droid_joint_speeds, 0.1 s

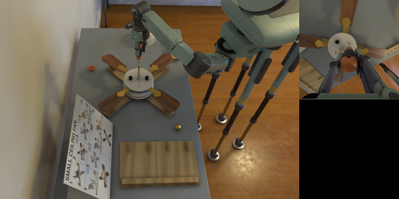R joints -32 119 72 92 59 105 -14, 657 -173 1055, 0 0 -100, -82 -58 0, 31. Torso joints 587. Base. Camera 1072 823 2042, -27 -54 -79, -92 39 5

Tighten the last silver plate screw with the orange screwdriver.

[0.00, 0.06, 0.05, 0.00, -0.06, -0.05, -2.23, 0.79, 0.006, 0.000, 0.000, 0.00]
